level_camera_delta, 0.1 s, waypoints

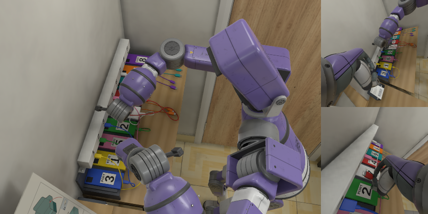R -156 1085 731, -14 99 5, 29 0 96, 0, tips 17 39 107, 20 52 108, 6 45 63, -10 44 55. L -70 815 379, 0 100 0, 58 0 -82, 5, tips 17 -32 106, 18 -62 108, 6 -43 74, -10 -41 66. Base. Camera 2078, 0 82 58, 100 0 0

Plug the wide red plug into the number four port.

R499502499499504503500t502507496i500494497m500500501r500500500 L500500501500499500501t500500501m500500499r500500500 B500500500
